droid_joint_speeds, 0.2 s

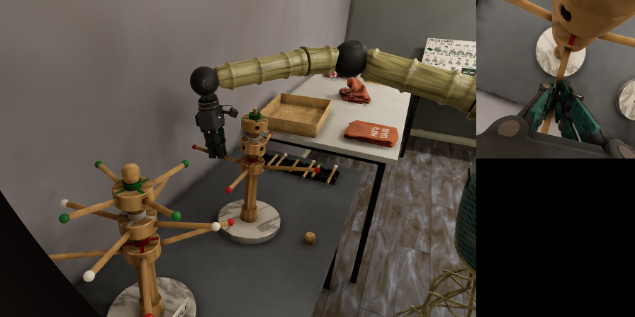R joints 100 7 75 60 -68 -91 -140, 879 90 256, -16 -3 -99, -18 98 0, 10. Torso joints 619. Camera 330 903 756, 44 -76 -47, -86 -51 2

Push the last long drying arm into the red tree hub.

[-0.01, -0.02, -0.01, -0.05, 0.00, -0.01, -0.03, 1.00, 0.000]
